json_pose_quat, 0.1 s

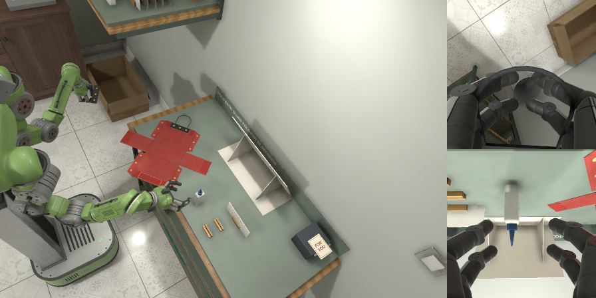R 537 -368 943, 82 2 -57, -3 100 -1, 66, tips 18 -41 147, 18 41 147, -18 41 146, -18 -41 147. L 380 468 815, 19 23 -96, 49 82 29, 14, tips 18 19 145, 18 -11 143, -18 -11 141, -18 14 141. Base. Camera 247 -851 2108, 41 42 -81, 84 -52 15
{"right": {"position": [0.537, -0.368, 0.943], "rotation": [0.463, -0.017, 0.886, 0.004], "gripper": 0.066, "thumb": [0.018, -0.041, 0.147], "index": [0.018, 0.041, 0.147], "middle": [-0.018, 0.041, 0.146], "ring": [-0.018, -0.041, 0.147]}, "left": {"position": [0.380, 0.468, 0.815], "rotation": [0.062, 0.263, 0.953, 0.135], "gripper": 0.014, "thumb": [0.018, 0.019, 0.145], "index": [0.018, -0.011, 0.143], "middle": [-0.018, -0.011, 0.141], "ring": [-0.018, 0.014, 0.141]}, "base": [0.000, 0.000, 0.000]}

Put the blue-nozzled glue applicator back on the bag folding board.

{"right": {"position": [0.533, -0.388, 0.948], "rotation": [0.474, -0.010, 0.880, 0.003], "thumb": [0.018, -0.041, 0.146], "middle": [-0.018, 0.040, 0.146]}, "left": {"gripper": 0.011, "thumb": [0.018, 0.019, 0.144], "index": [0.018, -0.009, 0.143], "middle": [-0.018, -0.004, 0.139], "ring": [-0.018, 0.004, 0.139]}}
